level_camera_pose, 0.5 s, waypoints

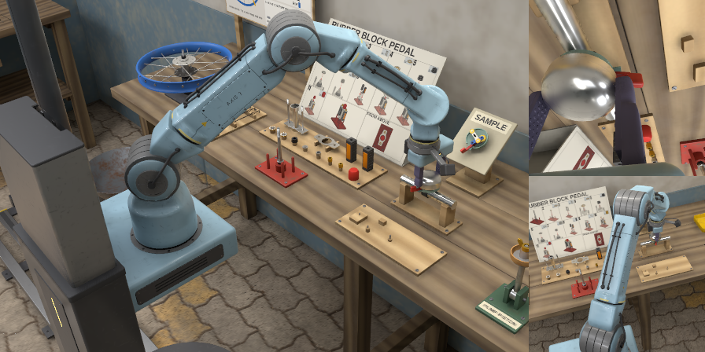R 297 854 1181, 0 100 1, -83 0 -56, 57. Camera 1768, -4 57 82, 100 7 0
R574714545500600501417500444057

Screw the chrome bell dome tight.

R574714552500600500414500552048
